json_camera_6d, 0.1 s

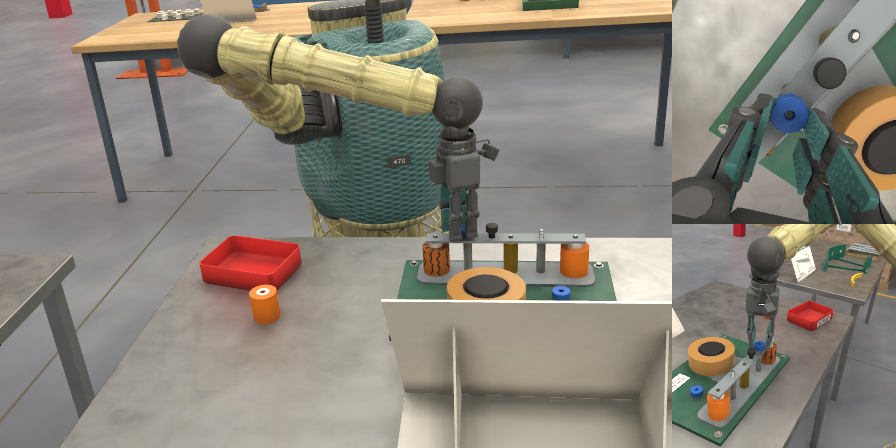R 225 2 1411, 9 90 43, 21 41 -89, 31. Camera 754, -10 -89 -44
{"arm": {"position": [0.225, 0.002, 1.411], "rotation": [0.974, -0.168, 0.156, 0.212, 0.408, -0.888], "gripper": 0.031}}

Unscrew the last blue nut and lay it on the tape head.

{"arm": {"position": [0.230, 0.004, 1.407], "rotation": [0.767, -0.346, 0.541, 0.636, 0.293, -0.714], "gripper": 0.021}}
